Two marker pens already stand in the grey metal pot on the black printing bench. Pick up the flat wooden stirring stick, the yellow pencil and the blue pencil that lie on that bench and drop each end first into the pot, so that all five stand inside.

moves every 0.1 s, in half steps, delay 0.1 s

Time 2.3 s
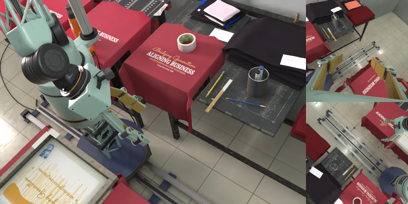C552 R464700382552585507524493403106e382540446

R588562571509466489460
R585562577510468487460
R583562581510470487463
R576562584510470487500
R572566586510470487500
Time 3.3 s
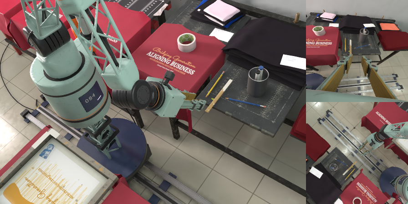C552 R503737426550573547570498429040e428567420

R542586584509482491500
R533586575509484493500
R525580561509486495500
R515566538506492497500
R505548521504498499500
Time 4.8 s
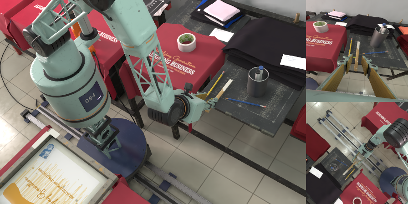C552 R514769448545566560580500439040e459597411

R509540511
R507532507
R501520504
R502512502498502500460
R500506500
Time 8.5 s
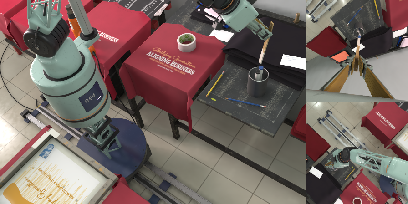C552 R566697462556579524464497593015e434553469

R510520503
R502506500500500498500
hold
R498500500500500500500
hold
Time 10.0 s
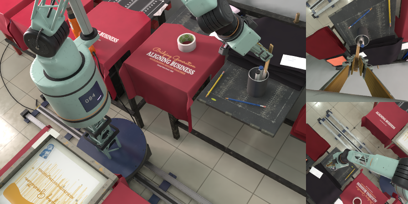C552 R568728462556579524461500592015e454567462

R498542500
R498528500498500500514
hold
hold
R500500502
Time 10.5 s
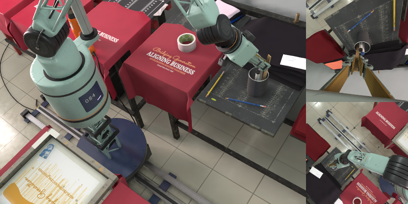C552 R568737462556579523461501592028e458571461

hold
hold
hold
hold
hold
R482476496500502500500
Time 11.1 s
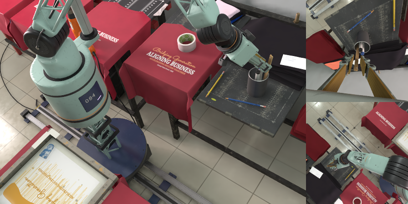C552 R568737462556579523461501592029e459571461

R463456491504506500500
R439452490520522504500
R430472493537540513500
R432492496550552520500
R436502498555556525503
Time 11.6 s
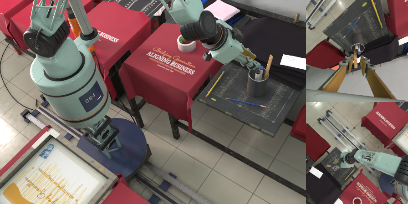C552 R553728460557578526488477597029e446562460

R440514499557556527500
R437520502557554529500
R437526502557552531500
R439530503556552533500
R441534501554552537500
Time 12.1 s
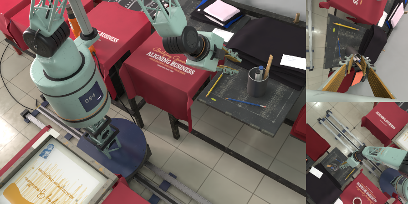C552 R536733460554576536545438564032e444563452

R441536503554552537500
R443540501554552539500
R445542501553552541500
R451542502553550541500
R453544504551548543500
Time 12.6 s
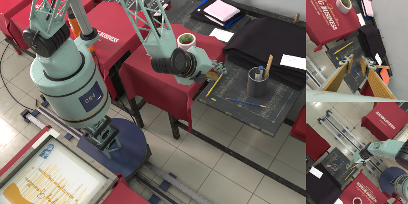C552 R522743461548573548584445500032e447570440

R457544503551548543500
R461544503551548545500
R468548500547542542500
R472550501540536537500
R480548502527522526500
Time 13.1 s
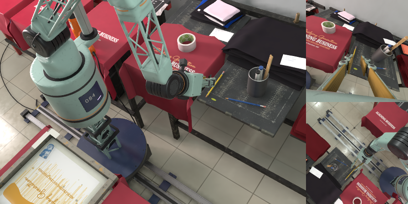C552 R512756461544567559585491448032e455583425

R486542502514510516500
R494526501
hold
hold
hold
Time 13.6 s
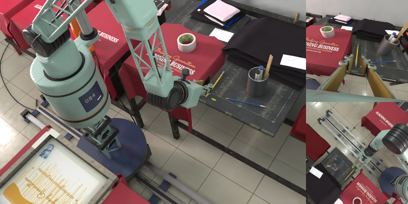C552 R510761461542566562583500444032e458589421

R509524511
R515544522
R519556525
R512550520
R509540511
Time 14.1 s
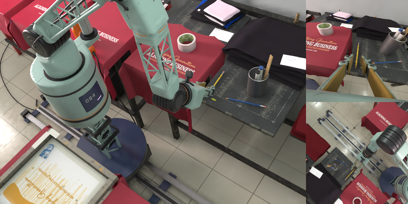C552 R513772466542566562583500444032e467598421

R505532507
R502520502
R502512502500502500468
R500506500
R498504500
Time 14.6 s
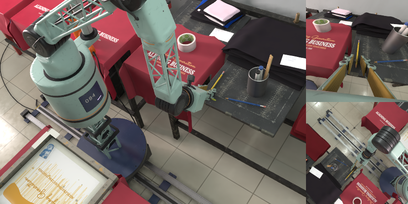C552 R514777467542566562583500444018e470603420

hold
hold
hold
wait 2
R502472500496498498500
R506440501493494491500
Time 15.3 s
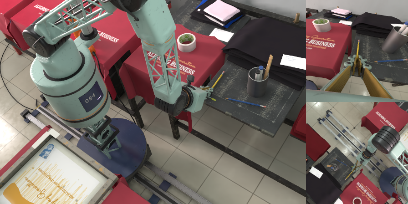C552 R514776467543566562583499444006e469602420

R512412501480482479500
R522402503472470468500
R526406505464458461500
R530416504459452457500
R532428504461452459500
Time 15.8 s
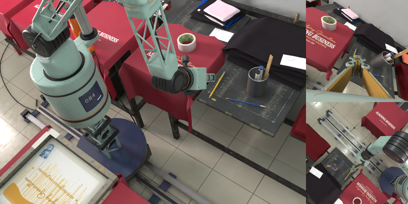C552 R520751467546570555589461476000e456578435

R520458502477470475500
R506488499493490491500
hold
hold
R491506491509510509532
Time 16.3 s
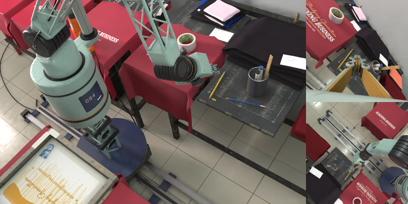C552 R522746468546570554586450493000e452574439

R482514482519522523500
R473518472532532532500
R471522470539536539500
R475538473537534543500
R482554484533528540500
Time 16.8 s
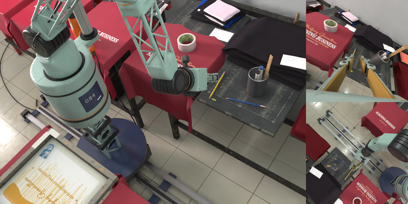C552 R515753461540568562589488455032e454581428

R491556493521518527500
R497546496510506513500
R498524500
hold
hold
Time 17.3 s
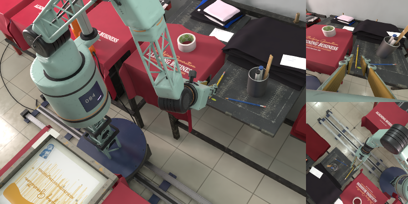C552 R514762460537566566587501451032e460591421

R500498500498502500500
hold
hold
R507522511
R513544524
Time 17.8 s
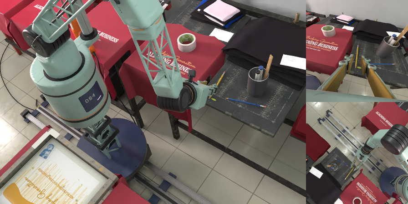C552 R515763461537566565587500450032e461592421

R517556526
R512552520
R506542513
R505532509
R501520504
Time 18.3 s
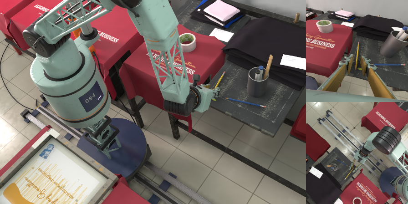C552 R518775466537566565587501450032e470603421

R500512500498500500468
R500506500
R500504500
hold
hold
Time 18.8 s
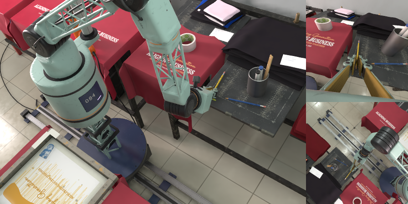C552 R518777466537566565587500450006e471604420

hold
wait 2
R502470500499500496500
R506438501493496491500
R512410503481484477500
R522400505468472466500
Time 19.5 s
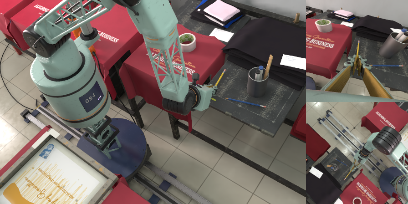C552 R519766466540567562588489455005e465593426

R526402505459462457500
R530412506453456454500
R535420506453454454500
R537422507453452456500
R539424507451452456500
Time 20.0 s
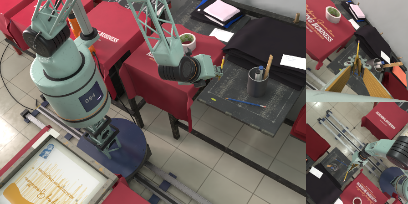C552 R528742467547573550582443507005e450570445

R541426507449452455500
R543430507449454457500
R545430508449454459500
R547436508448452461500
R547438508446450463500
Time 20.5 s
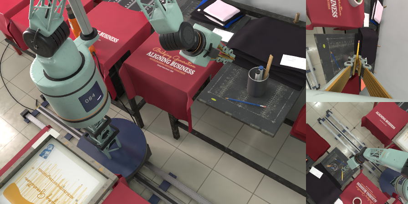C552 R538725469554575539545435561005e439557460

R547444508446450465500
R545448510444452467500
R543454507443452469500
R539460507443452473500
R535470506446454477500
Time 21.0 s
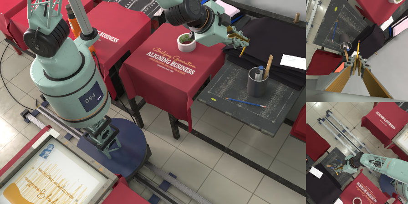C552 R550711471561575527491473596005e433552470

R533480506452460480500
R528490503466470486500
R520502502479482491500
R512504501
R504500500498498498500
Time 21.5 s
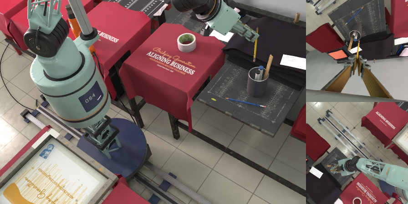C552 R557708473563575521462507592005e434552473

hold
hold
R500526500
R500552500
R504580499
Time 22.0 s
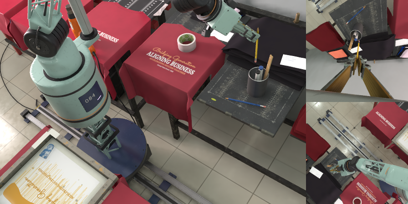C552 R558713473563575521461507592005e438554472

R500594498
R500600496
R500598496498502500500
R498582498
R500564500
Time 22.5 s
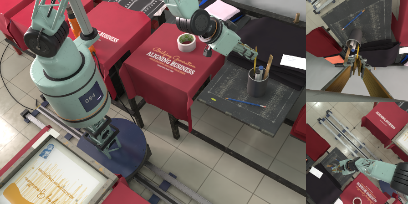C552 R558736472564574521461508592005e456568467

R498542500
R500528500500500502515
R500514500
hold
hold
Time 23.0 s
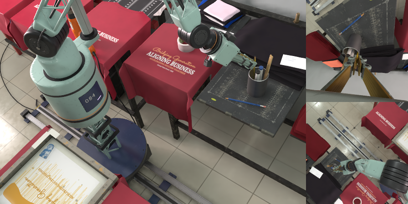C552 R558745472563575520462508592010e462572466

hold
R500500500
hold
hold
R487476494498500498500
R471454490500502498500
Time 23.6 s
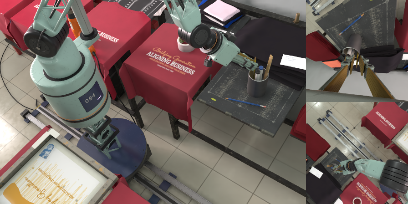C552 R557744472564575520462508592021e460571466

R457450487503508508500
R460468485503514521500
R467484488501516526500
R473492489497518526511
R481500490491518523500
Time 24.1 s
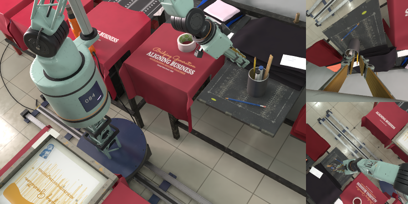C552 R547735468553584512474502596021e448561470

R481506492487518521500
R483504492486518516500
R489504491486516512500
R491506493487514508500
R486510496489512507500
